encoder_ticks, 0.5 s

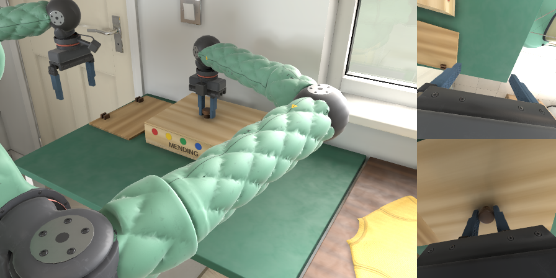R joints 97 19 -94 83 -84 89 -116, 849 48 96, 0 0 -100, 0 -100 0, 31. L joints 108 69 -88 129 107 -100 -28, 558 310 223, 0 0 -100, -100 0 0, 108. Torso joints 490. Base. Camera -142 -595 671, 73 47 -50, 54 -84 0
3147,2260,975,2993,1095,3057,729,31,3273,2827,1051,3517,3264,911,1733,108,490,0,0,2048

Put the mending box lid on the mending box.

3142,2262,973,2997,1087,3049,726,0,3273,2827,1051,3516,3264,912,1733,108,490,0,0,2048
